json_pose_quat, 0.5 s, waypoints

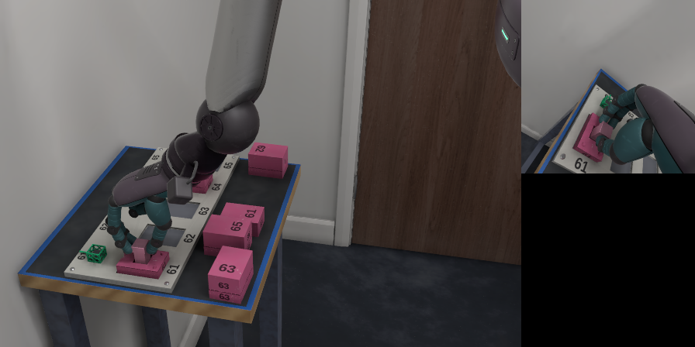R 588 150 38, 9 -1 -100, 100 3 9, 15, tips 15 32 124, 23 63 125, 6 62 125, -10 43 56, -22 41 51. Base. Camera 260 761 572, 21 -82 -53, -97 -24 -1
{"arm": {"position": [0.588, 0.150, 0.038], "rotation": [0.036, 0.695, 0.718, 0.025], "gripper": 0.015, "thumb": [0.015, 0.032, 0.124], "index": [0.023, 0.063, 0.125], "middle": [0.006, 0.062, 0.125], "ring": [-0.010, 0.043, 0.056], "little": [-0.022, 0.041, 0.051]}, "base": [0.000, 0.000, 0.000]}

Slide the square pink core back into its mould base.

{"arm": {"position": [0.587, 0.150, 0.031], "rotation": [0.033, 0.695, 0.718, 0.023], "gripper": 0.001, "thumb": [0.016, 0.041, 0.121], "index": [0.023, 0.058, 0.123], "middle": [0.006, 0.057, 0.123], "ring": [-0.010, 0.044, 0.055], "little": [-0.021, 0.041, 0.051]}, "base": [0.000, -0.001, 0.000]}
